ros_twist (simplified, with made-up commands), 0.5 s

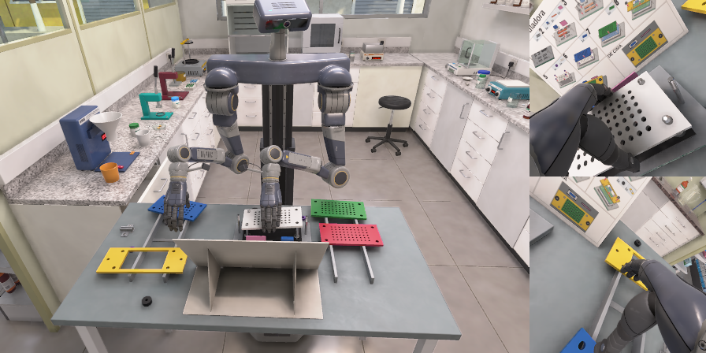R 333 -350 90, 0 0 -100, 100 0 0, 96, tips 15 -20 118, 21 114 119, 4 115 121, -12 115 117, -29 112 97. L 334 -40 85, 4 2 -100, -100 3 -4, 96, tips 15 12 123, 21 -111 121, 4 -107 125, -13 -109 120, -28 -103 103. Base. Camera 1283 -4 854, -85 -4 -52, -3 100 -2

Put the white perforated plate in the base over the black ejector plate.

right_twist: {linear: {x: 0.000, y: 0.000, z: 0.000}, angular: {x: 0.00, y: 0.00, z: 0.00}}
right_gripper: {position: 0.096}
right_thumb: {thumb_x: 0.000, thumb_y: 0.000, thumb_z: 0.000}
right_index: {index_x: 0.000, index_y: 0.000, index_z: 0.000}
right_middle: {middle_x: 0.000, middle_y: 0.000, middle_z: 0.000}
right_ring: {ring_x: 0.000, ring_y: 0.000, ring_z: 0.000}
right_little: {little_x: 0.000, little_y: 0.000, little_z: 0.000}
left_twist: {linear: {x: -0.001, y: -0.001, z: -0.071}, angular: {x: 0.00, y: 0.00, z: 0.00}}
left_gripper: {position: 0.090}
left_thumb: {thumb_x: 0.000, thumb_y: 0.000, thumb_z: 0.000}
left_index: {index_x: 0.000, index_y: 0.000, index_z: 0.000}
left_middle: {middle_x: 0.000, middle_y: 0.000, middle_z: 0.000}
left_ring: {ring_x: 0.000, ring_y: 0.000, ring_z: 0.000}
left_little: {little_x: 0.000, little_y: 0.000, little_z: 0.000}
cmd_vel: {linear: {x: 0.000, y: 0.000}, angular: {z: 0.000}}
